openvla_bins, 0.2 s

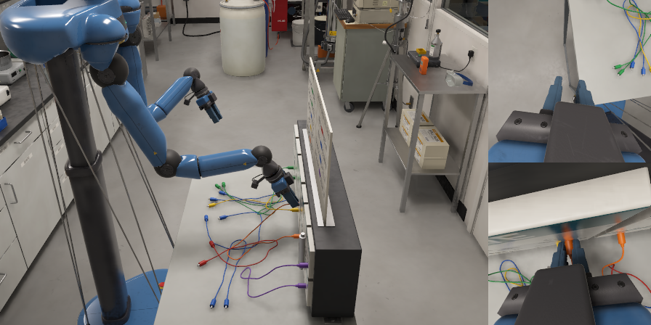R 181 143 1705, 55 74 39, -4 49 -87, 14. L -123 -201 2151, 49 83 27, -33 47 -82, 28. Base. Camera 1094, -3 -87 -49

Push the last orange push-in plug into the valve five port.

126 128 128 128 128 128 75 128 128 128 128 128 128 75 128 128 128
